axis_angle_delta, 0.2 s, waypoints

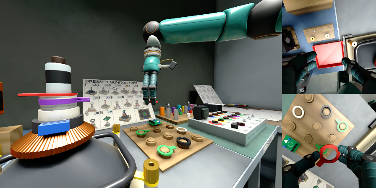R 519 -92 164, 0 0 -100, -91 41 0, 37, tips 0 -27 145, 12 27 146, -12 27 147. L 346 333 228, 0 0 -100, 17 -99 0, 53, tips 0 36 145, 12 -34 146, -12 -35 147. Base. Head -7 2. Camera 183 -11 197, 99 -12 -4, -12 -99 0

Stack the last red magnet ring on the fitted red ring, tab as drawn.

right position: -3.1 3.1 2.6; rotation: 0.00 0.00 1.00 18.5; gripper: 2.2; thumb: 0.0 0.9 -0.2; index: 0.0 -0.7 -0.2; middle: 0.0 -0.7 -0.2
left position: 0.0 0.0 0.0; gripper: 5.4; thumb: 0.0 0.0 0.0; index: 0.0 0.1 0.0; middle: 0.0 0.1 0.0
base: 0.0 0.0 0.0
head: 0.1 0.1
